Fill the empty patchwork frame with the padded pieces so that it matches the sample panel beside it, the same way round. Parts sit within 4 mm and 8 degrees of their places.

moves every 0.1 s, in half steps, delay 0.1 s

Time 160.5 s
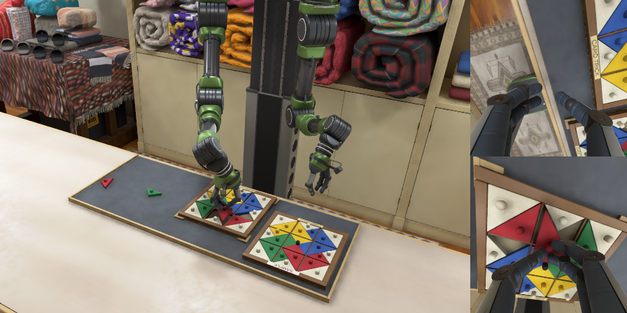C528 R496710552496599513400495507002t500489645i512513646m488504645e479645632 L577701567500600500425500434020t500519645i512482646m488482646e572669660

R500514486492500500500
R500514494486500500500
R500520508478500502500
R500518512476500503500
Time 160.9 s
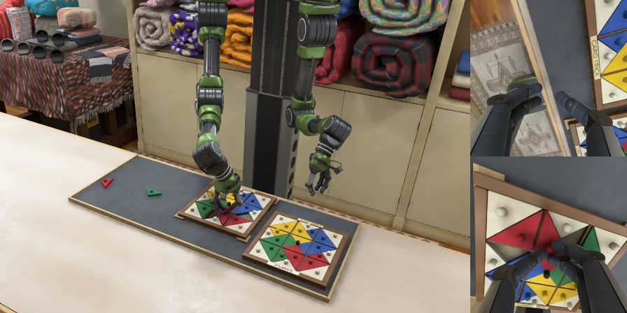C528 R496712550496599509400495507002t500489645i512513646m488504645e479643631 L577701567500600500425500434020t500519645i512482646m488482646e572669660

R500514510482500500500
R500508506t500502500
Rt500501500i500496499m500501500
hold
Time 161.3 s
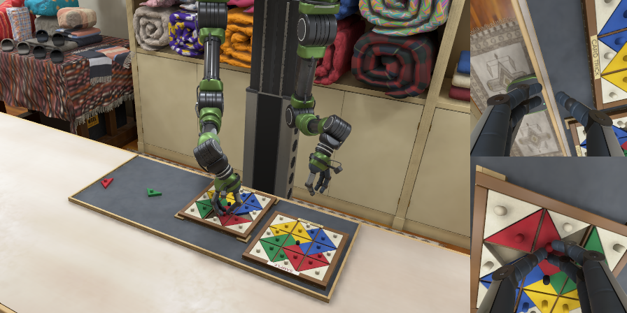C528 R496714551496600500400496507002t500489645i512513646m488504645e479650638 L577701567500600500425500434020t500519645i512482646m488482646e572669660

hold
Ri500498499
R500504502t500500501i500499500m500499500
Rt500498500i500501500m500501500
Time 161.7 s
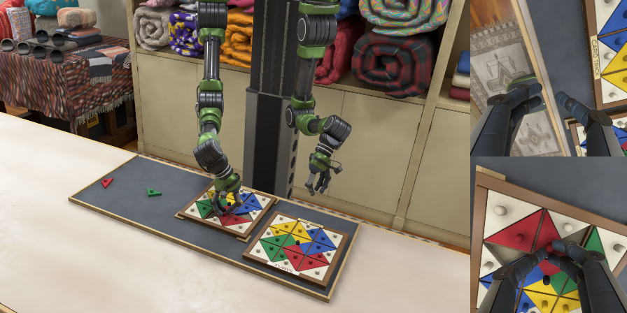C528 R496714551496600500400496507003t500490645i512514647m488505645e479650638 L577701567500600500425500434020t500519645i512482646m488482646e572669660

R498502504t500496500i500503500m500503500
R496488504500508500500t500495500i500504499m500505500
R488472508500518500500t500492501i500506500m500510501
R468458519500532500500i500503500m500510501
R445456531500542498500i500500501
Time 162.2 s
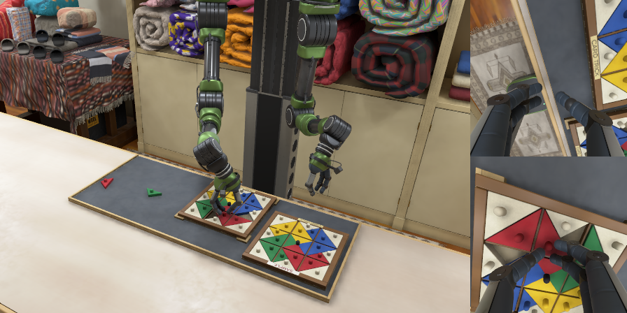C528 R495713551496600500401496511012t500485645i512518646m488510645e479651639 L577701567500600500425500434020t500519645i512482646m488482646e572669660

R415462548500550498500i500499500
R391468558500558498500
R372478569500564498500
R360486575500568498500m500501500
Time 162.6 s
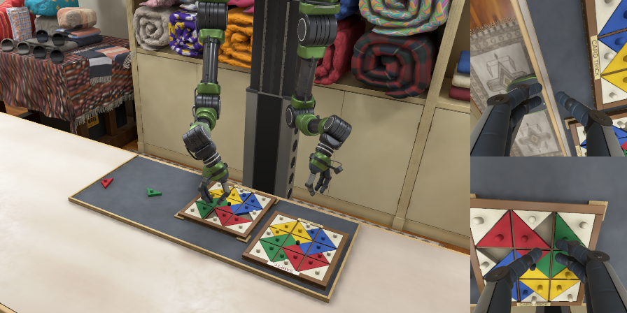C528 R483706557497600501407497538020t500481646i512518647m488517646e474658649 L577701567500600500425500434020t500519645i512482646m488482646e572669660

R354496579500570498500
R352502579498570500500
R354510577498568500500
R358516577498566500500
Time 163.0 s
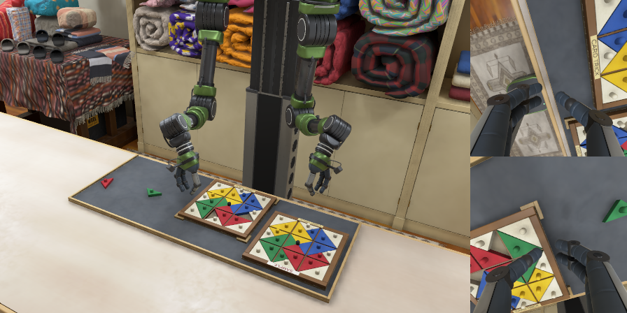C528 R459704570499600501430498572020t500481646i512518647m488518646e469664664 L577701567500600500425500434020t500519645i512482646m488482646e572669660

R370524571500560500500
R383530565500554500500
R407536550498544500500
R431540538498534502500
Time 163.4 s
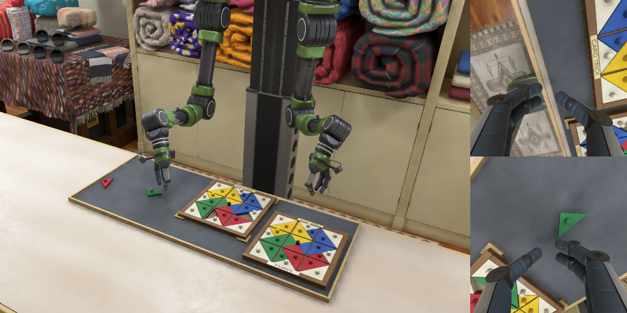C528 R436707582500600501461499592020t500481646i512518647m488518646e467667674 L577701567500600500425500434020t500519645i512482646m488482646e572669660

R463530523498520502500
R484518510500510502500
hold
hold
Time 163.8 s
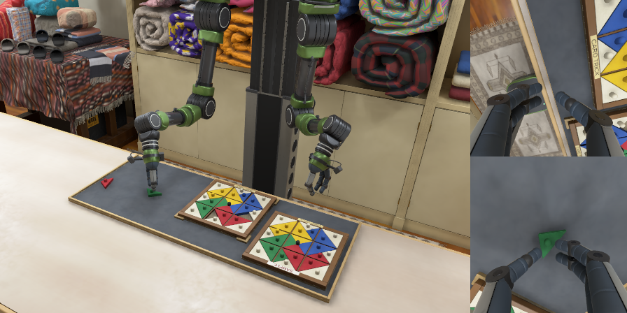C528 R427712587500600500475500597020t500481646i512518647m488518646e466668677 L577701567500600500425500434020t500519645i512482646m488482646e572669660

hold
R500500502
hold
R500508502t500505500i500495500m500496500
R502524500
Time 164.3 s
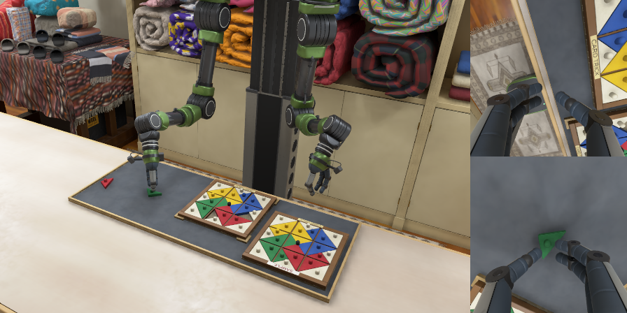C528 R427712587500600500476500597020t500481646i512518647m488518646e466668677 L577701567500600500425500434020t500519645i512482646m488482646e572669660

R502530498t500505500i500495500m500496500
R502522500t500505500i500495500m500496500
Rt500505500i500495500m500496500
Rt500501500i500499500m500496500
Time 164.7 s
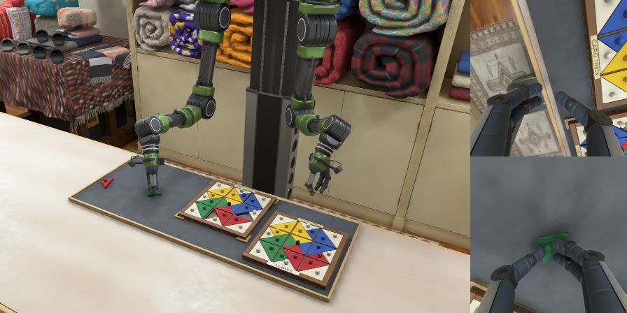C528 R427716586500600500476500597009t500487646i512513647m488513646e466668677 L577701567500600500425500434020t500519645i512482646m488482646e572669660

Rm500495500
Ri500500499m500495500
Rm500495500
Rt500503499i500499500m500500499
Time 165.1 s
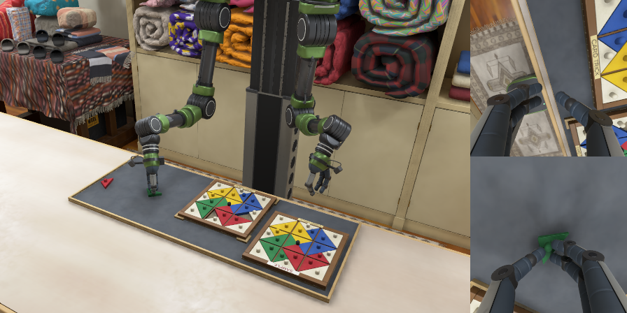C528 R427716586500600500476500597007t500487646i512513647m488507646e466668677 L577701567500600500425500434020t500519645i512482646m488482646e572669660

R502490500502494500500t500506498i500496499m500499499
R506468498504484500500t500507497i500495499m500499499
R524448485506468502500
R549440471510452502500i500494498
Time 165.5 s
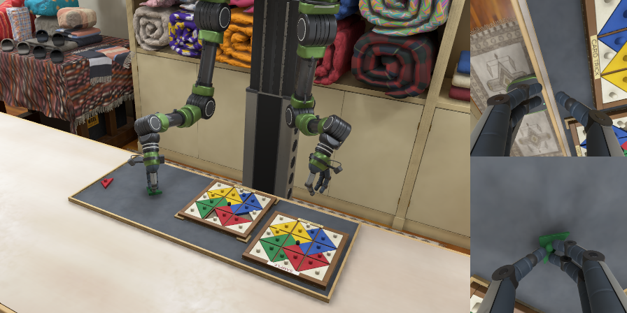C528 R427713586499600502471498596005t500488646i512514647m488506646e466667677 L577701567500600500425500434020t500519645i512482646m488482646e572669660

R583444452514436502500
R611454435516422502500t500503499i500494498
R630466423518412502500
R640480417518406504500
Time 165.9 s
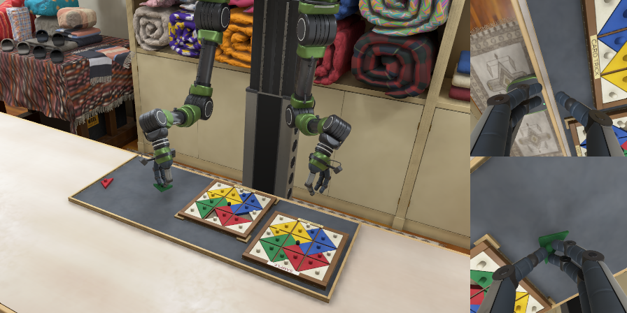C528 R441704578496600509437491577002t500490645i512513647m488505645e465665667 L577701567500600500425500434020t500519645i512482646m488482646e572669660

R646490415518402506500
R646500417518404510500
R642510421516408512500
R632520427514416512500
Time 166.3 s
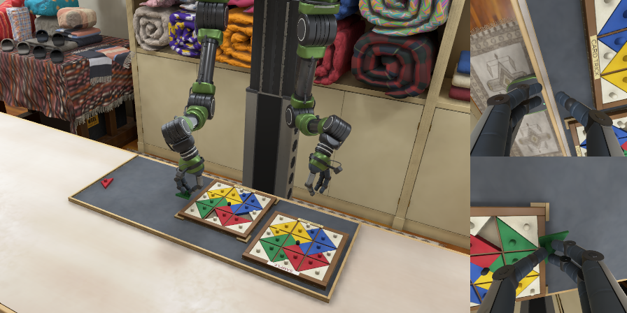C528 R465702563484598515406481530002t500490645i512513647m488505645e469656648 L577701567500600500425500434020t500519645i512482646m488482646e572669660

R613528437510426512500
R585536454508440512500
R553534473504458510500
R526522489
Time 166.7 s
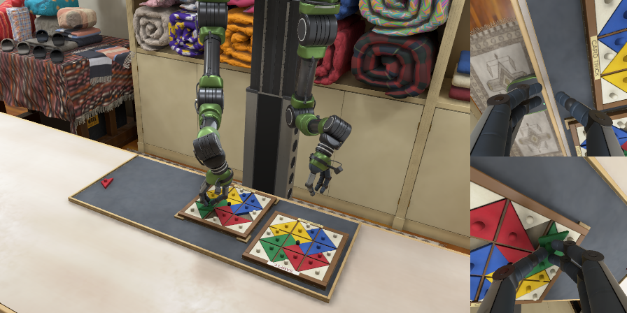C528 R484707552471595512405473487002t500490645i512513647m488505645e479644631 L577701567500600500425500434020t500519645i512482646m488482646e572669660

hold
R500502502
hold
hold
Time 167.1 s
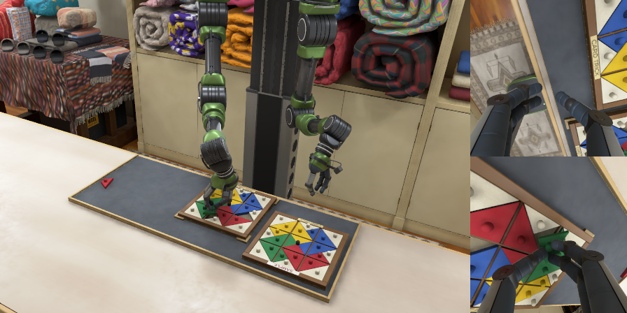C528 R486709551469595511406471481002t500490645i512513647m488505645e482640628 L577701567500600500425500434020t500519645i512482646m488482646e572669661

R502510502502498498500
R504516500506498498500
R508518498t500502500i500493497
R512514496502500496500
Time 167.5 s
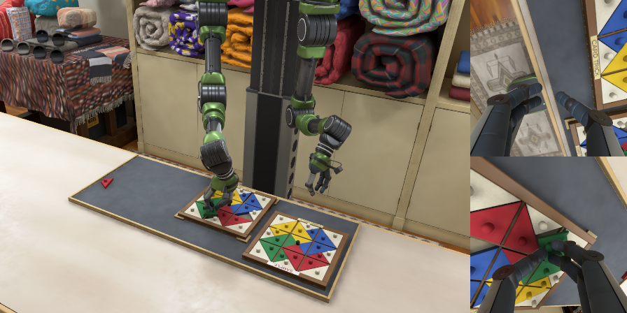C528 R486710551470595512406472480002t500490645i512513647m488505645e482639627 L577701567500600500425500434020t500519645i512482646m488482646e572669660

R506514500494500486500
R496514504485500474500
R484516512479500462500
R480518512477500459500
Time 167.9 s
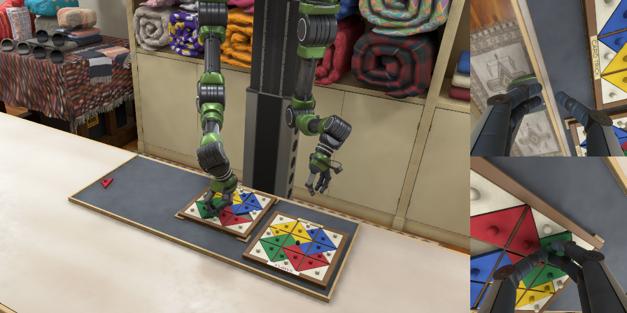C528 R487712551478597508404480481002t500490645i512513646m488505645e480639627 L577701567500600500425500434020t500519645i512482646m488482646e572669660

R484514510483500468500
hold
Rt500505498i500497500m500499500
R498508504500500498500
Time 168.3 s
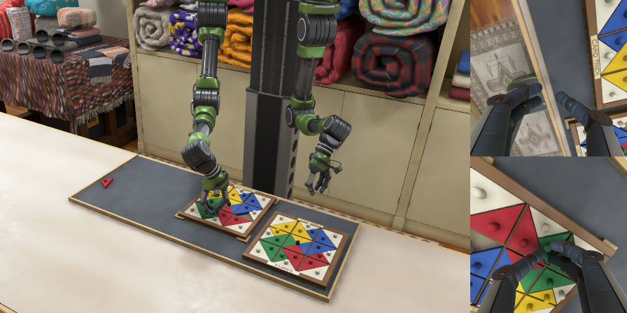C528 R485713551495600499402495482003t500488646i512510645m488505645e475647634 L577701567500600500425500434020t500519645i512482646m488482646e572669660

hold
hold
R506500498515500526500
R516492494529500553500
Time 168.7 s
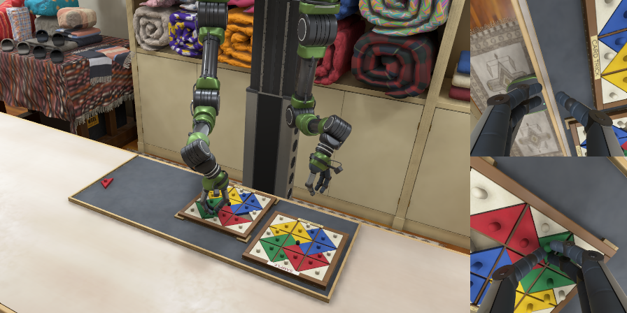C528 R485713551495600499402495482003t500488646i512510645m488505645e475647634 L577701567500600500425500434020t500519645i512482646m488482646e572669660

R522488490531500557500
R522490492521500538500m500501500
R512498498504500506500i500495498
R498506504490500480500t500503499
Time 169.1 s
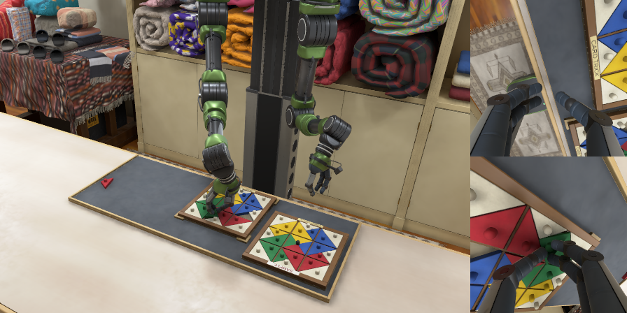C528 R488712550468594514406471480002t500490645i512513647m488505645e483635623 L577701567500600500425500434020t500519645i512482646m488482646e572669660

R484512512479500462500m500499500
R476516517473500453500
R478516516477500461500
R488512510485500474500
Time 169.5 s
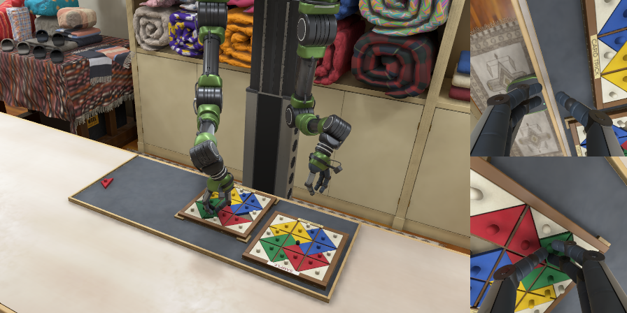C528 R486713551488599503402488482001t500490645i512512646m488504645e478643630 L577701568500600500425500434020t500519645i512482646m488482646e572669661

Rm500501501
Rm500503501
hold
hold
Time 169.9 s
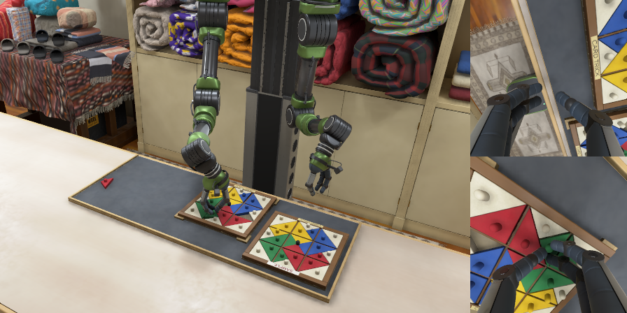C528 R486713551495600499402495482001t500489645i512511646m488503644e475647634 L577701567500600500425500434020t500519645i512482646m488482646e572669660

R496510506t500503499i500497499m500502501
R496508506t500501500i500499500m500500501
Rt500499500i500501500m500501500
R498504506502498502500t500498500i500503500m500503500
R502488504510490514500t500496500i500504500m500505500
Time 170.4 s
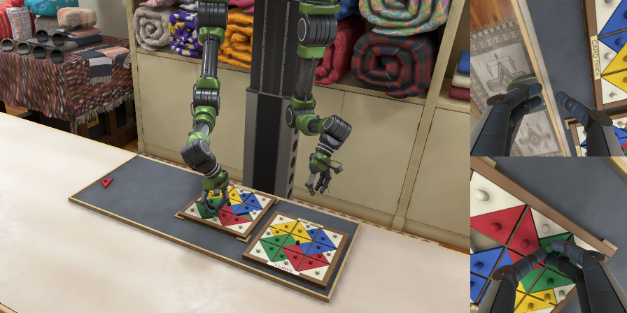C528 R486713551495600499402495482002t500488646i512511645m488502644e475647634 L577701567500600500425500434020t500519645i512482646m488482646e572669660

R508472500519482526500t500495500i500506501m500507501
R514472494523476535500t500494500i500508501m500512502
R520484490523474539500i500504501m500510502
R516496494517482530500i500501501m500508502
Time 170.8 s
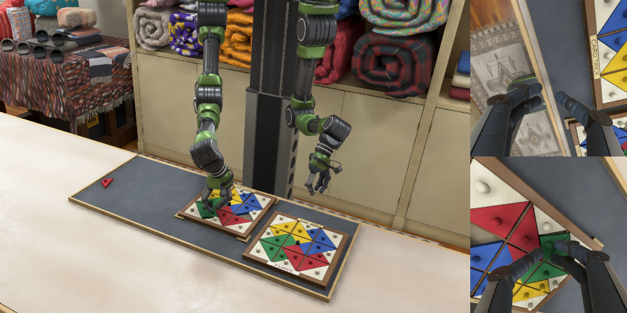C528 R486710551480598508406483471016t500482646i512518646m488512645e478641628 L577701567500600500425500434020t500519645i512482646m488482646e572669660

R508498498508490516500
hold
hold
Rm500501500
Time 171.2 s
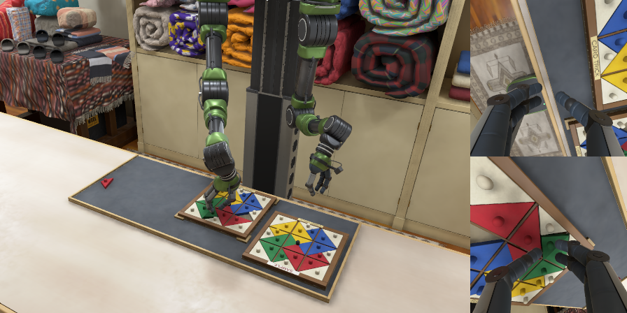C528 R488709550470595512410476464020t500481646i512518647m488517647e483633621 L577701567500600500425500434020t500519645i512482646m488482646e572669660

hold
R500500502500500498500
R496498504498500494500
R490498508498500492500
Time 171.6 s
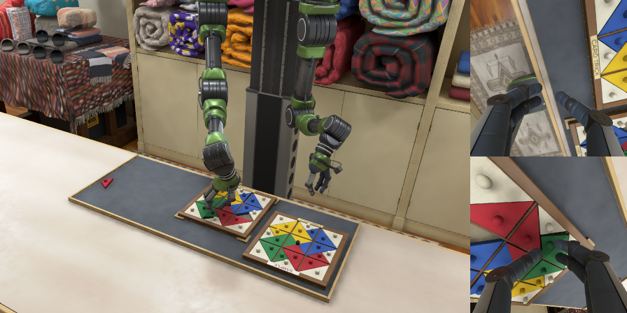C528 R488709550470595512410476464020t500481646i512518647m488518647e483633621 L577701567500600500425500434020t500519645i512482646m488482646e572669660

R486502510496500490500
R488504510498500490500
hold
hold
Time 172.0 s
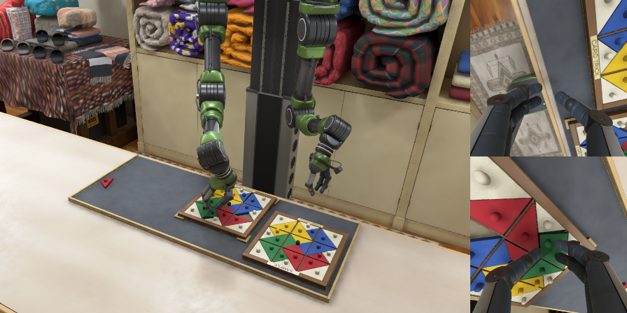C528 R486709551476596510408481465020t500481646i512518647m488518647e481637624 L577701567500600500425500434020t500519645i512482646m488482646e572669660

hold
hold
hold
R496514502500500498500t500505500i500495500m500495500
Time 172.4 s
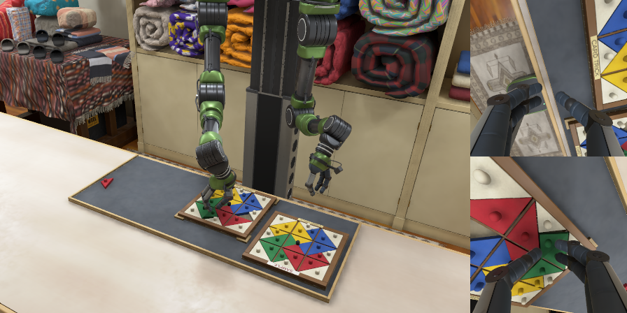C528 R486709551476597510408481465020t500481646i512518647m488518647e480637624 L577701567500600500425500434020t500519645i512482646m488482646e572669660

R492526504502502494500
R492526504t500505500i500495500m500495500
R494516504t500505500i500494500m500495500
Rt500505500i500495500m500495500
